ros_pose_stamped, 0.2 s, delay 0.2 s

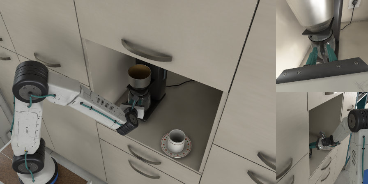R 717 -279 150, 87 32 -38, 35 -94 1, 32. Camera -72 -778 1172, 60 37 -71, 52 -85 -1
pose: {position: {x: 0.7168, y: -0.2790, z: 0.1497}, orientation: {x: -0.815, y: -0.151, z: -0.550, w: 0.097}}
gripper: {position: 0.0317}

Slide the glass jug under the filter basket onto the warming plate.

pose: {position: {x: 0.6563, y: -0.3016, z: 0.1577}, orientation: {x: -0.815, y: -0.152, z: -0.550, w: 0.096}}
gripper: {position: 0.0717}
